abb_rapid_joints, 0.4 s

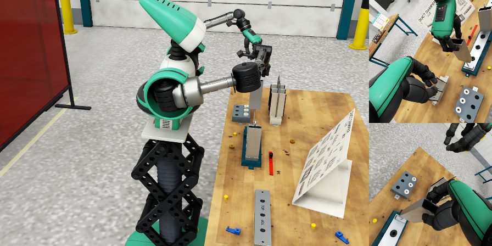R joints 107 -6 -93 78 108 -52 -6, 353 266 281, 1 -1 -100, 3 100 -1, 19, tips 15 28 124, 25 62 126, 7 63 125, -10 43 56, -22 42 51. L joints 92 112 -65 115 119 -80 -27, 316 429 356, -1 -1 -100, -82 57 0, 4, tips 15 -38 124, 24 -56 125, 6 -57 125, -10 -40 66, -21 -39 60. Torso joints 344. Base. Camera 289 -1487 1012, -14 86 -49, 99 16 0
T_ROB_R: MoveAbsJ [106.9,-6.1,-93.2,78.1,108.3,-52.1,-5.7], vmax, fine, tool0;
T_ROB_R: g_MoveTo 19.2;
T_ROB_R: Set_thumb [15.1,28.3,124.3];
T_ROB_R: Set_index [24.6,62.1,125.7];
T_ROB_R: Set_middle [6.6,63.0,125.4];
T_ROB_R: Set_ring [-10.4,42.7,55.8];
T_ROB_R: Set_little [-22.2,42.0,50.9];
T_ROB_L: MoveAbsJ [91.6,111.8,-64.5,115.0,119.3,-79.9,-27.4], vmax, fine, tool0;
T_ROB_L: g_MoveTo 4.0;
T_ROB_L: Set_thumb [15.4,-37.5,124.2];
T_ROB_L: Set_index [23.8,-56.3,125.3];
T_ROB_L: Set_middle [6.2,-56.8,125.4];
T_ROB_L: Set_ring [-10.1,-40.1,66.1];
T_ROB_L: Set_little [-21.3,-39.2,59.5];
Set_torso [344.3];
Set_base [0.0,0.0,0.0];

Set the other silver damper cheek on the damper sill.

T_ROB_R: MoveAbsJ [95.7,-5.9,-92.9,80.1,95.4,-50.9,-3.0], vmax, fine, tool0;
T_ROB_R: g_MoveTo 4.3;
T_ROB_R: Set_thumb [16.9,42.6,120.2];
T_ROB_R: Set_index [22.7,54.4,123.6];
T_ROB_R: Set_middle [5.8,56.0,122.3];
T_ROB_R: Set_ring [-10.6,42.9,55.4];
T_ROB_R: Set_little [-21.8,42.0,51.0];
T_ROB_L: MoveAbsJ [91.3,112.0,-64.2,115.0,119.4,-79.8,-27.5], vmax, fine, tool0;
T_ROB_L: g_MoveTo 3.8;
T_ROB_L: Set_thumb [15.3,-37.8,124.2];
T_ROB_L: Set_index [24.2,-56.8,125.7];
T_ROB_L: Set_middle [6.2,-56.9,125.3];
T_ROB_L: Set_ring [-10.1,-40.1,65.6];
T_ROB_L: Set_little [-20.9,-39.3,59.1];
Set_base [0.0,0.1,0.0];
